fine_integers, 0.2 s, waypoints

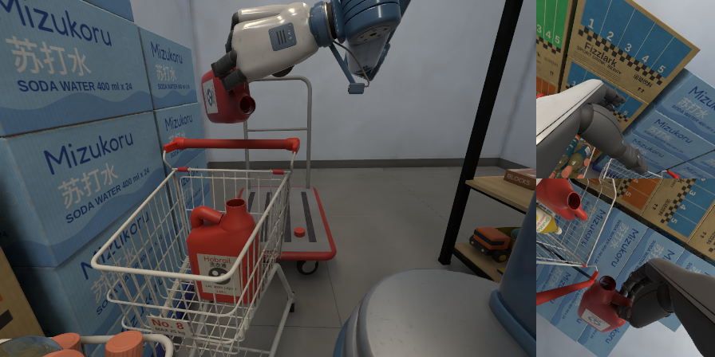R 515 -218 833, 54 -82 -20, 81 57 -14, 14, tips 21 50 176, 33 88 177, 8 83 177, -14 61 79, -31 60 72. L 594 203 1005, 41 -80 -44, -88 -48 5, 136, tips 21 15 175, 30 -148 177, 6 -149 178, -18 -150 173, -40 -147 146. Camera 418 355 810, 7 -93 -35, -100 -6 -3
51511,-21844,83325,7514,16867,-8067,1413,2071,5002,17618,3308,8772,17651,776,8319,17712,-1415,6065,7901,-3131,5961,7180,59437,20340,100497,19655,-11277,11864,13630,2130,1546,17529,2994,-14849,17697,563,-14903,17791,-1782,-14993,17261,-3988,-14705,14585

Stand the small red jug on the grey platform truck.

51360,-27672,83294,9364,17440,-8441,13,2241,7840,16600,3122,7283,17119,738,6573,16775,-1467,6033,7942,-3072,5958,7183,59432,20339,100489,19677,-11287,11862,13630,2128,1542,17530,2995,-14843,17699,563,-14896,17792,-1783,-14992,17261,-3989,-14701,14587
